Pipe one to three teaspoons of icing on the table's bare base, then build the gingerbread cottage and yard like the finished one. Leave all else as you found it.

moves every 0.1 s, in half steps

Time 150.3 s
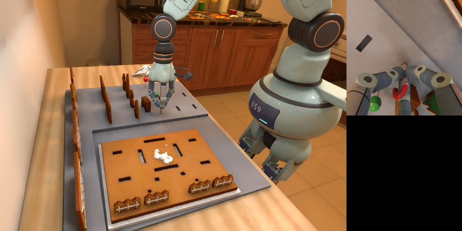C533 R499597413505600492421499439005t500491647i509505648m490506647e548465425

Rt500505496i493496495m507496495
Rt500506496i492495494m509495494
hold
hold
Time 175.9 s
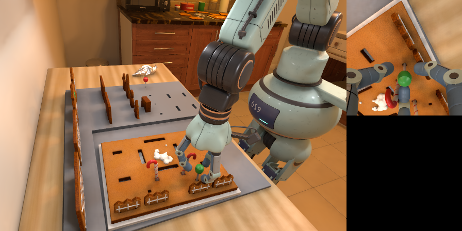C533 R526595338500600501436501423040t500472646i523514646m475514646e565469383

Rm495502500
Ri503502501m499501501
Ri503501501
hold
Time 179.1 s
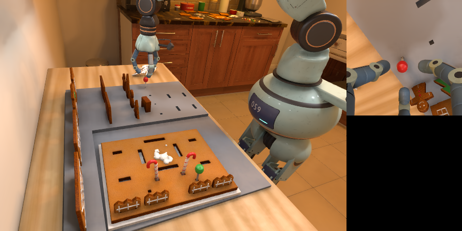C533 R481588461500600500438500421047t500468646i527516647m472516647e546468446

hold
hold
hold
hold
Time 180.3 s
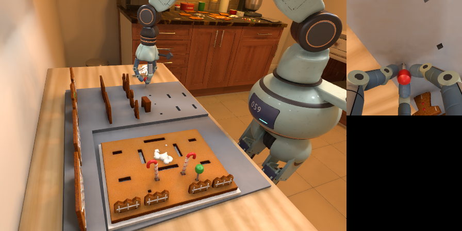C533 R480597461498600500439499421019t500482647i515509646m485509647e542472447

Rt500506497i490494495m509494495
Ri491495495
Rt500507497i491495496m509495496
hold
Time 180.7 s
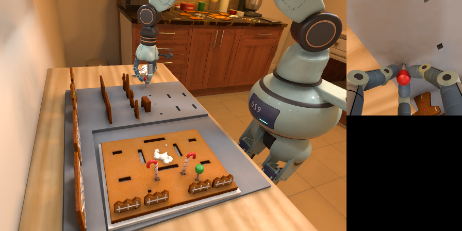C533 R480597461498600500439499421016t500483646i513508646m486508646e542472447

hold
R500478500
R501454497
R503438486
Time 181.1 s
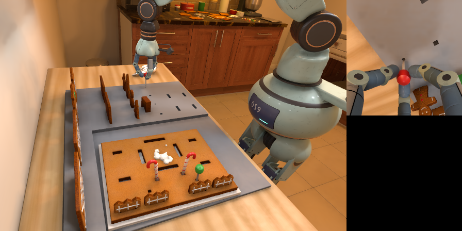C533 R480590460498600500439499421016t500483646i514508646m486508646e544470446

R504432473
R506438448
R509452424
R512468403
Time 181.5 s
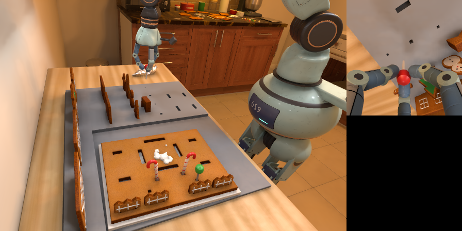C533 R482578447498600501439499421016t500483646i514508646m486508646e551461440

R513480390
R513486387499502498500
R514488385
R514490385
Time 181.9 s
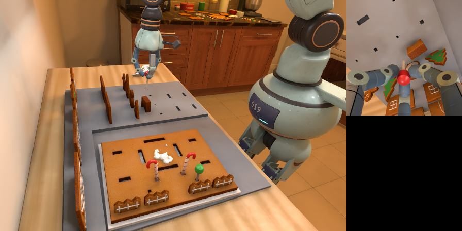C533 R485575422498600501438500422016t500483646i514508646m486508646e554458429

R514490385
R514488385499500498500
R514488385
R514490385
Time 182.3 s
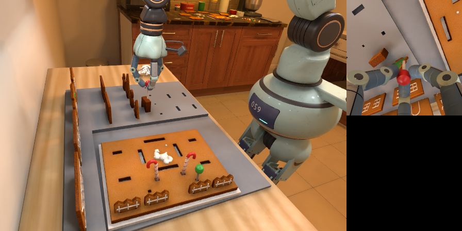C533 R489572397499600501438500422016t500483646i514508646m486508646e557458418

R514490385
R514488385499502498500
R513488387
R514490385
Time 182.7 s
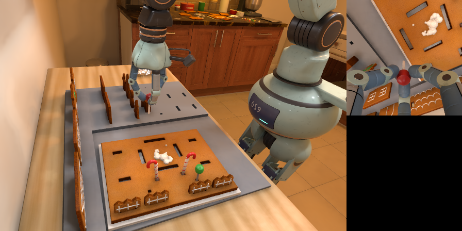C533 R492570371500600501437501422016t500483646i514508646m486508646e558461407

R514490385
R514488385
R513490387497502499500
R514498389
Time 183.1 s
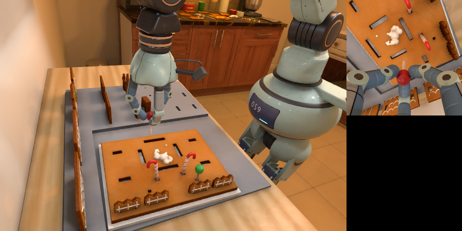C533 R495568346500600501437501423016t500483646i514508646m486508646e558467395

R513512397
R510534418
R506556441
R503568462
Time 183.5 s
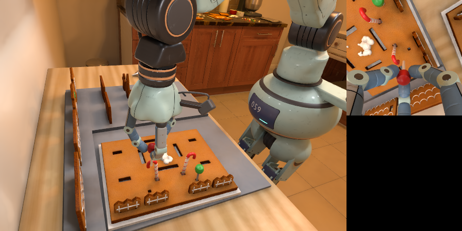C533 R497577330500600501437501423016t500483646i514508646m486508646e557478384

R501568480m508494496
R502560492
R501546497
R500524500
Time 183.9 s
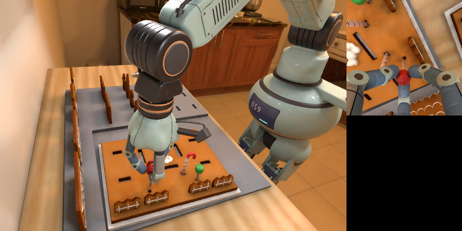C533 R497589328500600501437501423016t500483646i513508646m486508646e554485380

R500508500
hold
R500500500
hold
R500502500
R501506497
R501508497498500501500
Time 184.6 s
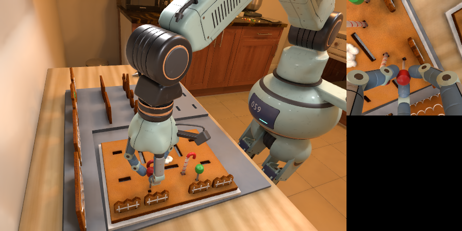C533 R497589328500600500437500423016t500483646i513508646m486508646e554486380

R500506500
hold
R500502500
hold
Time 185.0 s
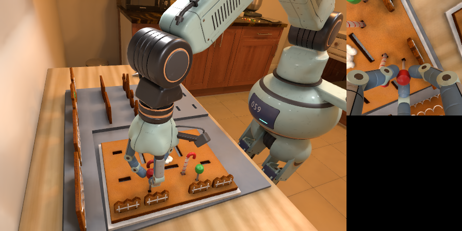C533 R497590327499600499437499423016t500483646i513508646m486508646e554486380

hold
hold
R501504502
R501510502
R500512500t500506498i492494496m509495495
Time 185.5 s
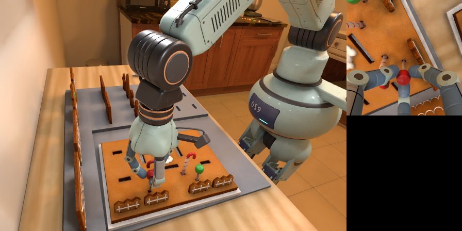C533 R498591328500600500437499423016t500483646i513508646m486508646e554487380

R499512498
R500500500
hold
hold
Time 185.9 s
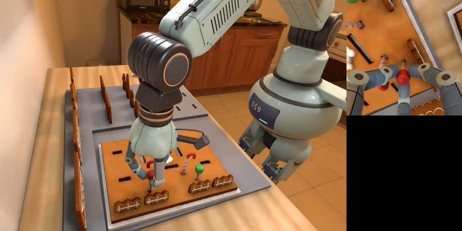C533 R498592328500600500437499423016t500482646i514507646m487507645e554487380

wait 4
R500498500
R500494500t500507497i491496496m507496497
R499494498
R496496498
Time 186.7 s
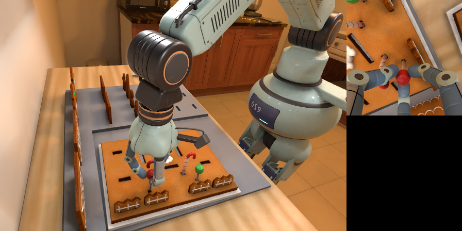C533 R497591327499600500437499423016t500482646i513507646m487507645e554487380

R496502501
R498508501
R500512500
R500512500
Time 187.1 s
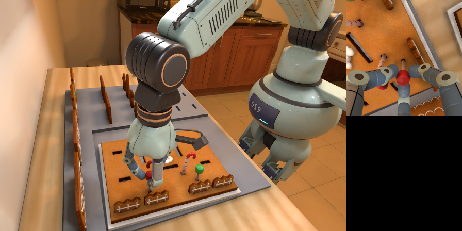C533 R497592327500600500437499423016t500483646i513507646m486507646e553488380

R500512500
R500510500
R500510500
hold
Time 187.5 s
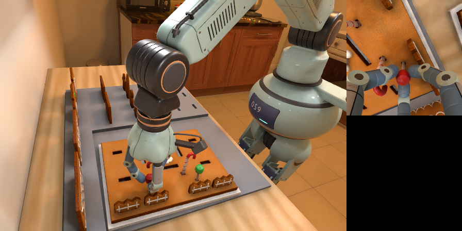C533 R497595327500600500437499423016t500483646i513507646m486507646e553489379

hold
Ri492496496
Rt500503499i497498499m503498499
Rt500499500i501500500m499500500
Rt500497500i502501500m498501500
Rt500495500i504502500m496502500
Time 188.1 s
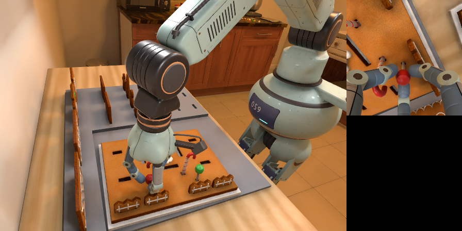C533 R497595327500600500437499423020t500480647i515508646m485508646e553489379

Rt500487500i512507500m488507500
Ri512507500m488507500
Rt500492500
Rm496503501
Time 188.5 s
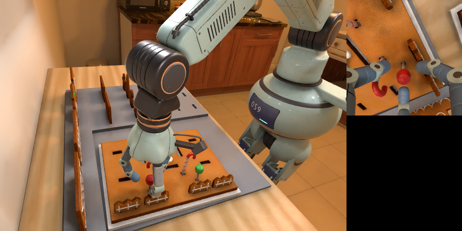C533 R497595327500600500437499423043t500469647i525514646m474514646e553489379

Ri503502501
Ri502502501
hold
R500498500
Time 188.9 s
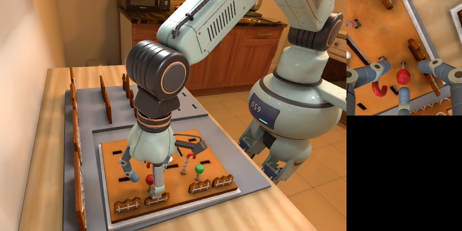C533 R497595327500600499437499423046t500469647i527515646m473515647e553489379

R500484500
R499464503
R495446518500504500500
R490438538499506498500
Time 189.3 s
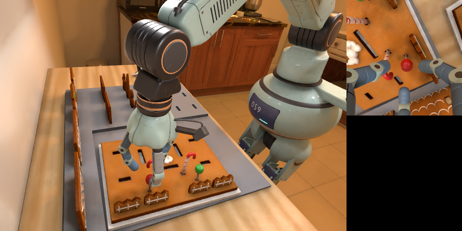C533 R496588329499600499436499423047t500469647i528516647m473515647e554484381

R483448564498510497500i499500500
R477468588498514497500
R473486603496514498500
R470496612496516498500
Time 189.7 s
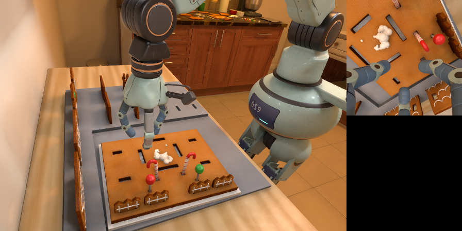C533 R491580350501600496428498431047t500469647i527516647m473515647e553474393

R469502615498518497500
R468502613498518497500
R470502612496516498500
R471502614496516498500
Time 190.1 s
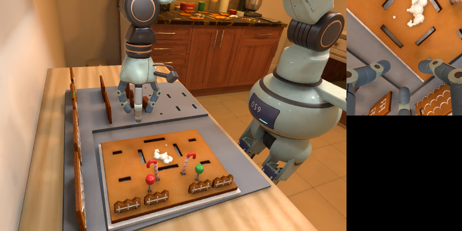C533 R484580375502600493419498441046t500469647i527516647m473515647e550469406

R471502614498518497500
R469502615498518497500
R468502613498518497500
R470502612498516497500
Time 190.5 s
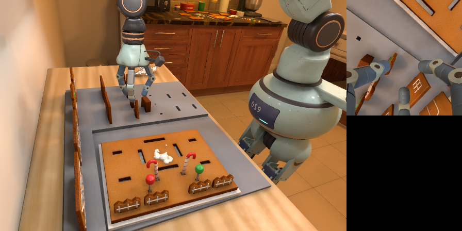C533 R477581400504599490412499453046t500469647i527516647m473515647e546469419

R471504607498516497500
R473508600498516497500
R479516577498512497500
R486524551499508498500
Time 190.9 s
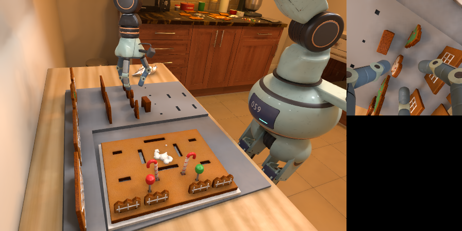C533 R472583419505599487408500462046t500469647i527516647m473515647e542472429

R492520524
hold
hold
hold
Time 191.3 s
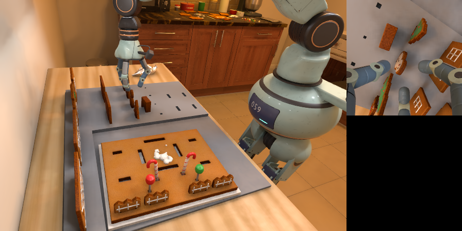C533 R471585421505599487407500463046t500469647i527516647m473515647e540474431

R500500500
R500506500t500508500i493495500m508496500
R500522500t500512500i490494500m511494500
R498540501t500512500i490494500m511493500
R498552501t500512500i489494500m511493500
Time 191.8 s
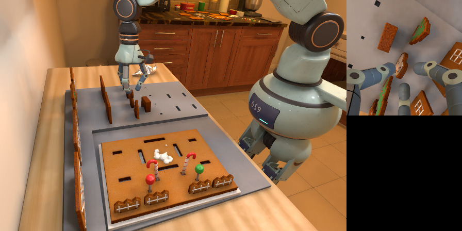C533 R471590421505599487407500463027t500479647i519511647m482511647e539477431

R500552500t500503499i496498499m504497498
R500540500t500502500i498499500m503499499
R500522500t500502500i498498499m503499499
R500508500t500506498i493496497m507496497
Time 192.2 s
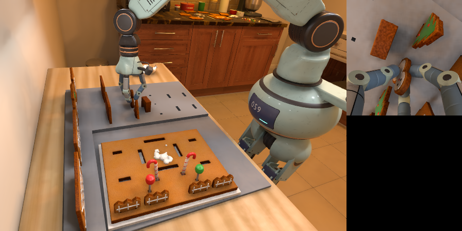C533 R471598421505599487407500463016t500484647i514509647m487508646e536481431

R500502500t500502500i498499500m501500500
Rt500503498i496498498m503498498
Rt500507497i494495497m506495497
Rt500509495i491493494m510493494
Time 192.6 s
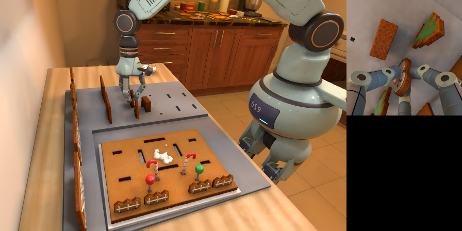C533 R471599421505599487407500463010t500486646i511507645m490507645e536482431

Ri492494495m509493495
Rt500509496i492494495m508494495
Rm506494496
hold
Ri495495497
R500494500
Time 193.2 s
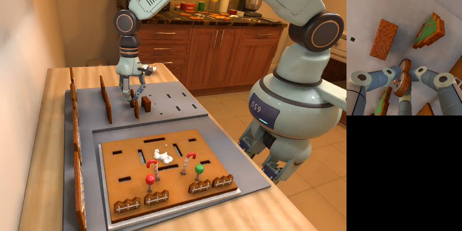C533 R471599421505599487407500463005t500486646i507506644m493506644e536482431

R500474500
R502454499
R505438497500502500500
R509428492500506500500
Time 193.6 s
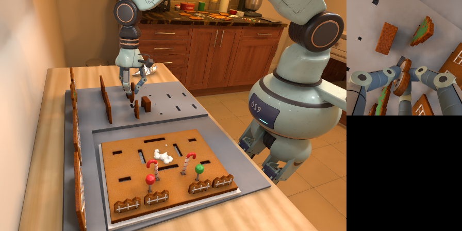C533 R472590421505599487407500463005t500486646i507506644m493506644e539476431

R516424484502512499500
R529430471501520497500
R544450451501534497500i495494496m505493496
R561472432501544497500
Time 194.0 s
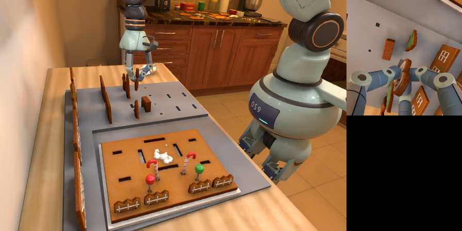C533 R478575414504599487402501479005t500486646i507506644m493506644e548465428

R570496421501552497500i494495496m506494496
R575514415501556497500
R575520415499558498500
R575520415499558498500
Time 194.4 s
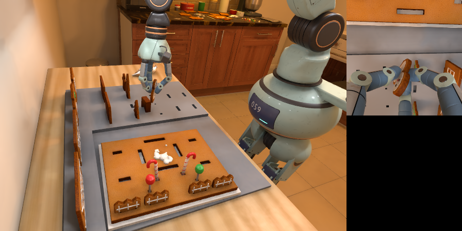C533 R494577396499599487402502520005t500486646i507506644m493506644e558457420

R577520417498558497500
R577520417498558497500
R577520417496558498500
R577522414496558498500
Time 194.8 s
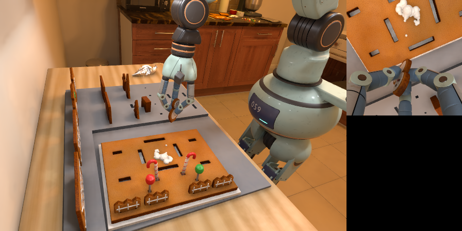C533 R511581378495599488420503560005t500486646i507506644m493506644e565453411

R575522415495556496500
R573522419495556496500
R568522425494552499500
R557524438494544499500
